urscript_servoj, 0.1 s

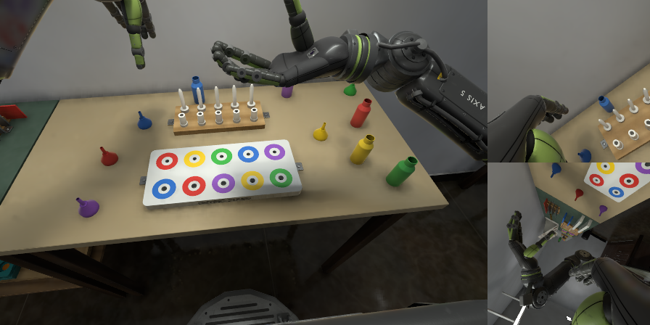R joints 60 55 -49 117 -30 33 -51, 433 -51 355, 17 71 68, -7 70 -71, 96, tips 15 -12 123, 21 106 124, 4 106 125, -13 107 122, -28 104 102. L joints 88 27 -53 89 54 -103 46, 574 137 255, 0 0 -100, -100 0 0, 96, tips 15 12 123, 21 -106 124, 4 -106 125, -13 -107 122, -28 -104 102. Torso joints 345. Base. Camera 96 -8 485, 60 -6 -80, -10 -99 0
servoj([1.0453, 0.9642, -0.8503, 2.0416, -0.5264, 0.5752, -0.8939]) # right
rq_move(0) # right
set_thumb([0.015, -0.012, 0.123]) # right
set_index([0.021, 0.106, 0.124]) # right
set_middle([0.004, 0.106, 0.125]) # right
set_ring([-0.013, 0.107, 0.122]) # right
set_little([-0.028, 0.104, 0.102]) # right
servoj([1.5302, 0.4734, -0.9326, 1.5490, 0.9481, -1.7898, 0.8057]) # left
rq_move(0) # left
set_thumb([0.015, 0.012, 0.123]) # left
set_index([0.021, -0.106, 0.124]) # left
set_middle([0.004, -0.106, 0.125]) # left
set_ring([-0.013, -0.107, 0.122]) # left
set_little([-0.028, -0.104, 0.102]) # left
set_torso([0.345])
set_base([0.000, 0.000, 0.0000])

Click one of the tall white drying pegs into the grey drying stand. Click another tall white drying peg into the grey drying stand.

servoj([1.0460, 0.9146, -0.9229, 2.0235, -0.2511, 0.3445, -0.6334]) # right
servoj([1.5285, 0.4744, -0.9327, 1.5509, 0.9477, -1.7889, 0.8066]) # left
set_base([0.000, 0.000, -0.0001])
